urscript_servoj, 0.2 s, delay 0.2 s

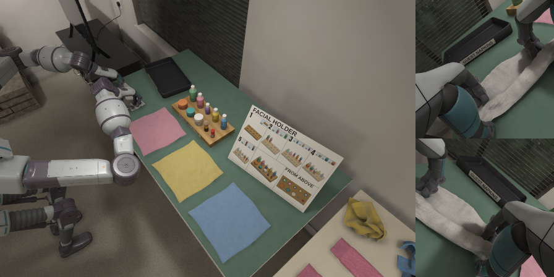R joints 105 28 -71 113 41 -91 66, 736 44 21, 1 -1 -100, 99 16 1, 41, tips 21 27 153, 30 89 154, 6 88 155. L joints 103 62 -67 120 55 -71 48, 725 237 24, 0 0 -100, -98 18 0, 40, tips 21 -27 153, 30 -88 154, 6 -88 155. Torso joints 280. Base. Camera 469 -1043 1054, 36 48 -80, 79 -61 -1
servoj([1.8369, 0.4958, -1.2470, 1.9683, 0.7114, -1.5799, 1.1447]) # right
rq_move(168) # right
set_thumb([0.021, 0.027, 0.153]) # right
set_index([0.030, 0.089, 0.154]) # right
set_middle([0.006, 0.088, 0.155]) # right
servoj([1.7903, 1.0843, -1.1713, 2.0946, 0.9604, -1.2401, 0.8361]) # left
rq_move(168) # left
set_thumb([0.021, -0.027, 0.153]) # left
set_index([0.030, -0.088, 0.154]) # left
set_middle([0.006, -0.088, 0.155]) # left
set_torso([0.280])
set_base([0.000, 0.000, 0.0000])

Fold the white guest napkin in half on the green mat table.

servoj([1.7837, 1.0839, -1.1727, 2.0936, 0.9533, -1.2351, 0.8377]) # left
rq_move(169) # left
set_thumb([0.021, -0.028, 0.153]) # left
set_index([0.030, -0.089, 0.155]) # left
set_middle([0.006, -0.089, 0.154]) # left
set_base([0.000, 0.000, 0.0003])
